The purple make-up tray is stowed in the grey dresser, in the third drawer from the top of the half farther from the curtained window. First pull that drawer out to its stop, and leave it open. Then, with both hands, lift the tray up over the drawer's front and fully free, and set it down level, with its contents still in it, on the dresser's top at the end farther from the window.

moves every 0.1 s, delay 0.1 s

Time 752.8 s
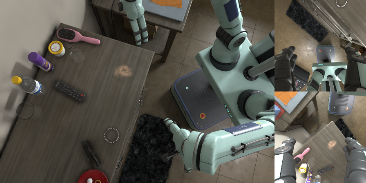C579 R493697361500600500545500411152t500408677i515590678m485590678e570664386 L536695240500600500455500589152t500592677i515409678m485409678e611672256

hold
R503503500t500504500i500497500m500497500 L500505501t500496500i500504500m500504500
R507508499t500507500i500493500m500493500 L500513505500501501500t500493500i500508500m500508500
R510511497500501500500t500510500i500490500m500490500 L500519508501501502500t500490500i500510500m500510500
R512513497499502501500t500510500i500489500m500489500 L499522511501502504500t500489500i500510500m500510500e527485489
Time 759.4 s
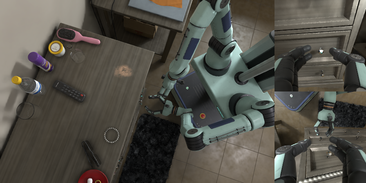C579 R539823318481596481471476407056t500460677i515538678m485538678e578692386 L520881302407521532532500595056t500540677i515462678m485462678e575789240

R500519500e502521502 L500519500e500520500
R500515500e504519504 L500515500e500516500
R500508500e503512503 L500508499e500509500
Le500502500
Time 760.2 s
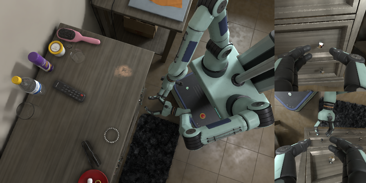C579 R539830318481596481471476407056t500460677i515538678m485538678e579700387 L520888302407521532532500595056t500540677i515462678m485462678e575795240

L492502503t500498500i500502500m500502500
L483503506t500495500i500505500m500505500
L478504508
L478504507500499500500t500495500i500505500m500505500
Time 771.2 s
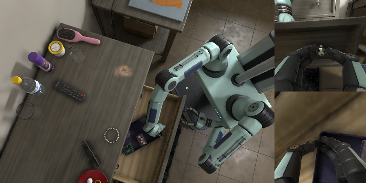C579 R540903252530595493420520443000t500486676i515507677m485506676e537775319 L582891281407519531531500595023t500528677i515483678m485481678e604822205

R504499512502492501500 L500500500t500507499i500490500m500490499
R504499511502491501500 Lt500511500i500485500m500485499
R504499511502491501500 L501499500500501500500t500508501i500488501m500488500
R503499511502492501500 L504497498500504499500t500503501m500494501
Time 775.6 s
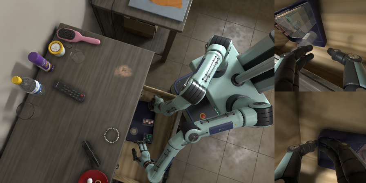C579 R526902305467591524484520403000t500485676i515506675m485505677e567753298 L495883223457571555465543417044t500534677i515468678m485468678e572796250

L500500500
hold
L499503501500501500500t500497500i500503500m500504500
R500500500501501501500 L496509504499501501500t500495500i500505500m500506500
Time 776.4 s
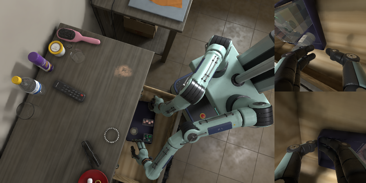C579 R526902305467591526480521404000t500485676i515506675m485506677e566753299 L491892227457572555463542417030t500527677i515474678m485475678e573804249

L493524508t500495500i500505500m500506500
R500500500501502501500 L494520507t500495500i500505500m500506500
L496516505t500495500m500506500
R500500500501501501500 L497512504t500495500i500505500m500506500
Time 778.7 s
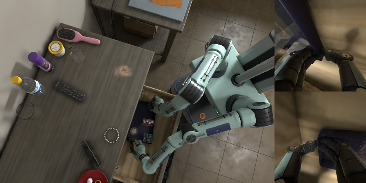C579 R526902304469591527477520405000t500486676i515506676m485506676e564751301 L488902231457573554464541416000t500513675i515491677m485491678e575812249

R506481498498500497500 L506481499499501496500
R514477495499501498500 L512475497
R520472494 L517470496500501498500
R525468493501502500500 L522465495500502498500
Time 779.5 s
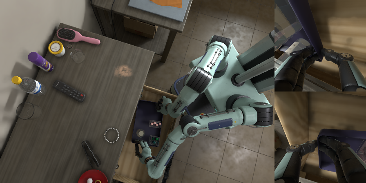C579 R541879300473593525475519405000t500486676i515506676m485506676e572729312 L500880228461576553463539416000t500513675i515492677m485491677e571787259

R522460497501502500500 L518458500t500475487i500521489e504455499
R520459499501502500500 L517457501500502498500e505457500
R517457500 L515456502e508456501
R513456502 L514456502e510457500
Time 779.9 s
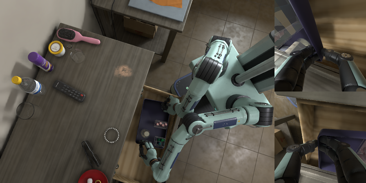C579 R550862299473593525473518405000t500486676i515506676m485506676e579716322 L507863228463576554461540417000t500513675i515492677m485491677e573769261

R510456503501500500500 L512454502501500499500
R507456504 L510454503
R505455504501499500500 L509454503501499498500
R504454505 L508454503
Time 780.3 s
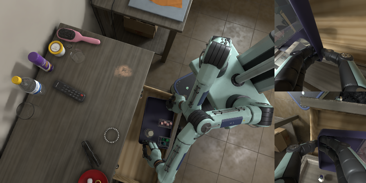C579 R554843301473593525473518405000t500486676i515506676m485506676e584706336 L512844229462575554461540417000t500513675i515492677m485491677e578753264

R503456505501499500500 L507455503500499499500e512471508
R503459504501499500500 L506457503500499499500e511475508
R502462505501499500500 L506462503501499499500
R501466504501499500500 L505466502501499499500
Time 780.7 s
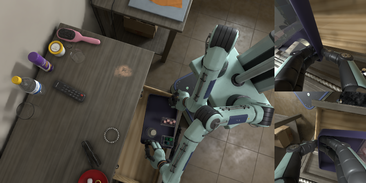C579 R556826303472593525476518405000t500486676i515506676m485506676e588699350 L515826230461576552464540416000t500513675i515492677m485491677e583742267

R501471504501499500500 L505470502501499499500e514477498
R501475503 L504474502e515478496
R500479502501499500500 L503477501
R500483502 L502481501501500499500
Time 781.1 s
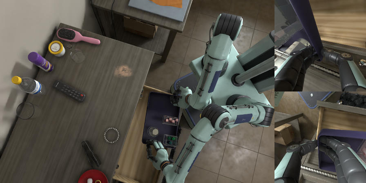C579 R556814304472593524478518404000t500486676i515506676m485506676e591696358 L517815231460575552465540415000t500513675i515492677m485491677e588733267

R500487502 L502487501
L502493501
L501497500501500498500
hold
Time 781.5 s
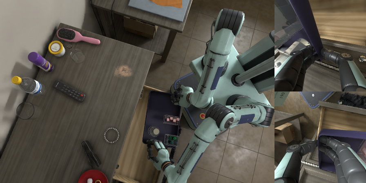C579 R556810305472593524478518404000t500486676i515506676m485506676e592696360 L517810232460575552465540415000t500513675i515492677m485491677e590731267

Rt500530482m500481491
R500499500
R500497500 L500497500
R500494500e499495499 L501493500e500494502
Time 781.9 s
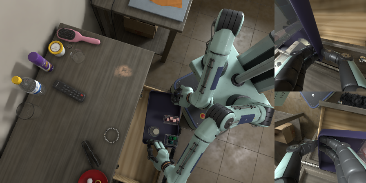C579 R556810305472593524478519404000t500486676i515506677m485506676e592696360 L517810231461576553466541416000t500513675i515492677m485491677e590731267

R500490500e499490498 L501489500e500489502
R500487500e500486498 L501485500e501485501
R500483500e500484498 L501482500e501482500
R500479500e500480499 L501478500e501478500
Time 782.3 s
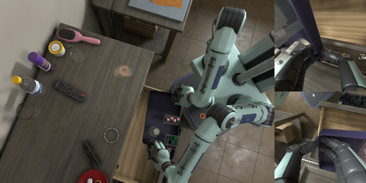C579 R556804305472593524478519404000t500486676i515506676m485506676e592690360 L517805231461576552466541415000t500513675i515492677m485491677e589726267

R501475500e500478500 L500474501e502475500
R501473500e501478501 L500472500i500522488m500522489e503474500
R500472500e501478501 L501471500e503474500
R500475500e500478499 L501474500e502476500
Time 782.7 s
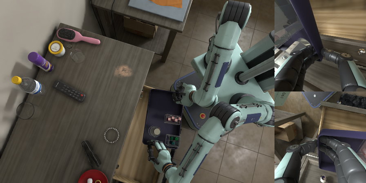C579 R556793305472593524478519404000t500486676i515506677m485506676e592680361 L517794231461576552466541415000t500513675i515492677m485491677e590716267

R500477500e500478499 L500476500e501476500
R500478500e500478498 L500477500e501477500
R500477500e500478498 L501476500e501477500
R500477500e500478498 L501476500e501477500
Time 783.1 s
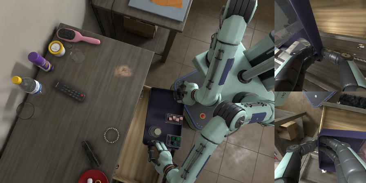C579 R556784305472593524478519404000t500486676i515506677m485506676e592671361 L517784231461576552466541415000t500513675i515492677m485491677e590706267

R500477500e500478499 L501476500e501476500
R500478500e500478498 L501477500e501477500
R500477500e500478499 L501476500e501476500
R500476500e500478499 L500476500e501476499
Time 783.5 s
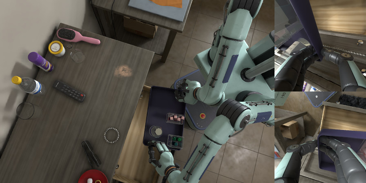C579 R556774305472593524478519404000t500486676i515506676m485506676e592661361 L517775231461576552466541415000t500513675i515492677m485491677e590697267

R500477500e500478498 L500476500e501476500
R501478500e500478498 L501476500e501476500
R501477500e500478499 L501476500e501476500
R500477500e500478499 L501477500t500476488e501477500
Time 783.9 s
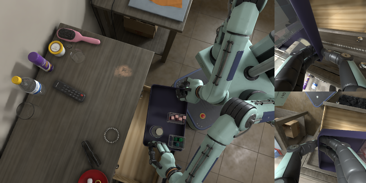C579 R556765305472593524478519404000t500486676i515506677m485506676e592652361 L517765231461576552466541415000t500513675i515492677m485491677e590687267

R500477500e500478499 L501476500e501477500
R500477500e500478499 L501476500e501476500
R500477500e500478499 L501475500e501476500
R500477500e500478498 L501476500e501477500
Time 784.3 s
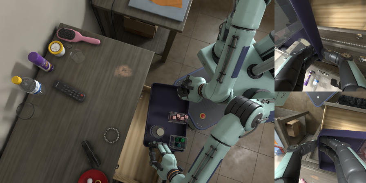C579 R556755305472593524478519404000t500486676i515506676m485506676e592642361 L517756231461576552466541415000t500513675i515492677m485491677e590678267

R500478500e500478498 L500477500e501477500
R501477500e500478499 L500477500e501476499
R501477500e500478499 L501476500e501476500
R500476500e500478499 L501475500e502476500
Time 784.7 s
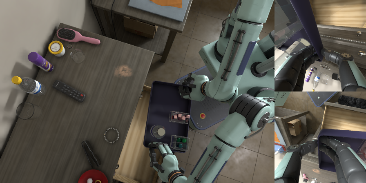C579 R556746305472593524478519404000t500486676i515506677m485506676e592633361 L517746231461576552466541415000t500513675i515492677m485491677e590668267

R500478500e500478499 L501476500e501477500
R500477500m500482492e500478499 L501476500e501477500
R500477500e500478499 L501476500e501477500
R500478500e500479498 L501478500e501477500
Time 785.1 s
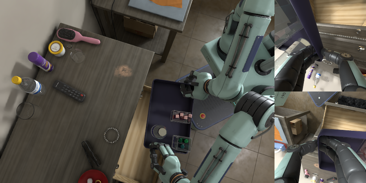C579 R556736305472593524478519404000t500486676i515506677m485506676e592623361 L517737231461576552466541415000t500513675i515492677m485491677e590659267

R500482500e499479496 L501481500e500479500
R501486500e499482495 L500485500e499482500
R500490500e499488497 L500489500e499488500
R500494500e500495498 L501493500e500494500
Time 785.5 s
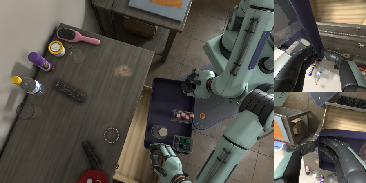C579 R556730305472593524478519404000t500486676i515506677m485506676e592616360 L517731231461576552466541415000t500513675i515492677m485491677e589652267

Le501497500
hold
hold
R496498503 L497498503500500499500i500522487
R491498507501499500500 L494497506
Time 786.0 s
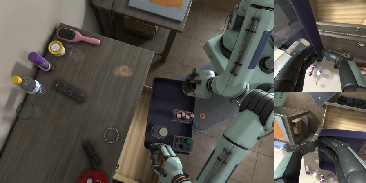C579 R556730305472593524478519404000t500486676i515506677m485506676e592616360 L517730231461576552466541415000t500513675i515492677m485491677e589652267

R486498510 L490497509500499499500
R482498512500499500500 L487497510501498499500
R478498515500498499500 L484497512501498499500
R475498517500498499500 L481497515
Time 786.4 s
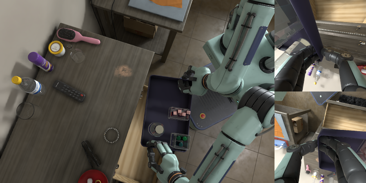C579 R549729309472593524480519404000t500486676i515506677m485506676e590616364 L512730235460576552468541415000t500513675i515492677m485491677e588653270

R471498520500498500500 L477498517500498499500
R467499522501498500500 L474498519500498499500
R465499524501498500500 L472498521500498499500
R464499524500498500500 L471498522500498499500
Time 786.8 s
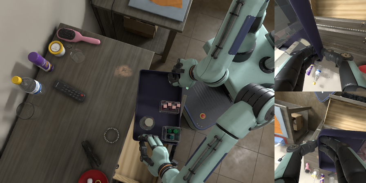C579 R537729318472593523484519403000t500486676i515506677m485506676e587616370 L502730242459576550470541414000t500513675i515492677m485491677e586656273

R464499525500498500500 L470498522501498499500
R463499525501498500500 L470498522501498499500e492515509
R463499524 L469499522500498499500e491517508
R463500524501498500500 L469499523500498499500
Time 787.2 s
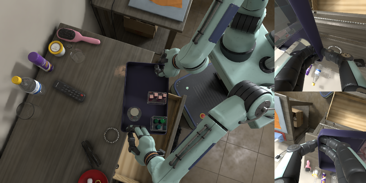C579 R521729328472594522487519403000t500486676i515506677m485506676e584617375 L489730252458577548473541413000t500513675i515492677m485491677e582662277

R464500525 L469499523501498500500
R464500524500498500500 L469499522501498500500
R464502524 L469501522
R464503524500498500500 L469502522501498500500
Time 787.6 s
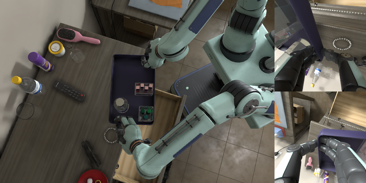C579 R506730339472594521490519402000t500486676i515506677m485506676e579619377 L475731261457577547476541412000t500513675i515492677m485491677e579669276

R464506524 L470505522501498500500
R465508524501499501500 L471506521500498500500i500523486
R468511521501499501500 L473510519
R472513519501499500500 L476513517501499499500
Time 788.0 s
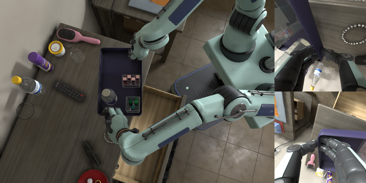C579 R490733349472594520492519402000t500486676i515506677m485506676e572622377 L462734271456578545478540411000t500513675i515492677m485491677e574680273

R477517515500499500500 L481517514
R483520512 L486519510501499500500
R490517507501499502500 L492517506502499502500
R496513504502500503500 L497512503502500503500
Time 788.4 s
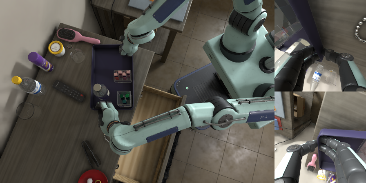C579 R481741355472594519494518402000t500486676i515506677m485506676e566626375 L455742276456578545480540411000t500513675i515492677m485491677e572692268

R500507501502500505500 L500505500502500504500
R501503500502500505500 L502502499502500504500
R502501500502500504500 L502501499502500504500
R501501500501500504500 L502501499
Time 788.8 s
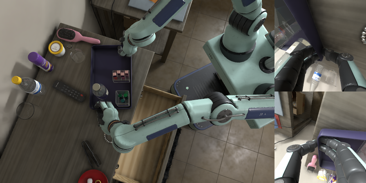C579 R481744355467592521493520402000t500486676i515506676m485507677e566626373 L454745277451574547478541412000t500513675i515492677m485491678e572688274

L502501499501501502500
R501501500501500502500 L501501499
Lt500477489
Ri500488496
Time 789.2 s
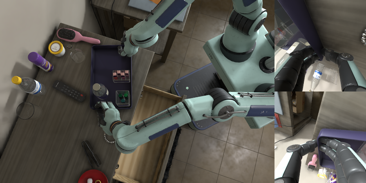C579 R481744355464591521493520402000t500486676i515506676m485507677e567625373 L454745277449572547477541412000t500513675i515492677m485491678e572688275

R500501500
hold
hold
R500499500 L500499500501500499500
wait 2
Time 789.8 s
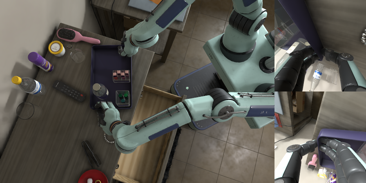C579 R481744355464591522493520402000t500486676i515506676m485507677e567626373 L454745277450573547478542412000t500513675i515492677m485491678e572688274

hold
R500501500t500519490i500493498m500488495 L500501500500501501500t500486494i500515492m500514493
R500501500501500502500t500503499i500499500m500498500 Lt500498499i500503499m500503499
Rt500499500i500501500m500501500 L500502500t500501500i500499500m500499500
hold
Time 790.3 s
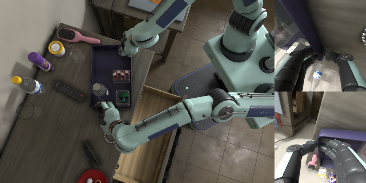C579 R481744355463590522493521402000t500484676i515507677m485507677e567625373 L454745277450573547477541412001t500514675i515490677m485490678e572688274

Rt500500499i500501500m500501500 Lt500501500m500500499
Rt500500499i500501500m500501500 L500501500t500501500i500500499m500500499
R500501500t500497499i500504500m500504500 Lt500505500i500497499m500497499
R500500500t500492500i500513501m500513500 L500500500500500501500t500510501i500490500m500489500
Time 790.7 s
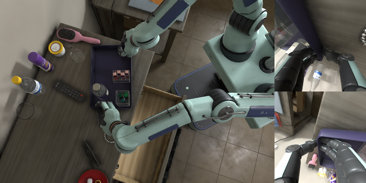C579 R481744355463590522493521403003t500483676i515509677m485509677e567625373 L454746276450573547477541412004t500515675i515489677m485488678e572688274

R501496500500500499500t500487500i500518501m500518500 L502496499t500516501i500484501m500484500
R502490499t500487501i500517501m500517501 L504489498500499501500
R504482498t500488501i500514501m500514501 L506482496t500507500m500492500
R505475496t500494501m500508501 L507476494t500501500
